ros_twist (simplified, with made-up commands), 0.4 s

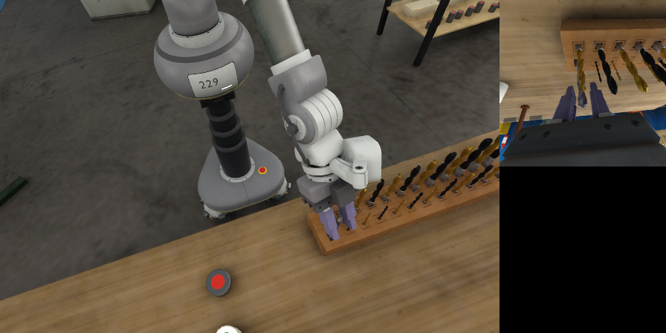R 706 124 112, 50 9 -86, -18 98 0, 29. Camera 852 -37 603, -57 7 -82, 30 95 -12

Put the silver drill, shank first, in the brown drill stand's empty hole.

twist: {linear: {x: -0.049, y: -0.009, z: 0.116}, angular: {x: 0.01, y: 0.02, z: 0.00}}
gripper: {position: 0.065}
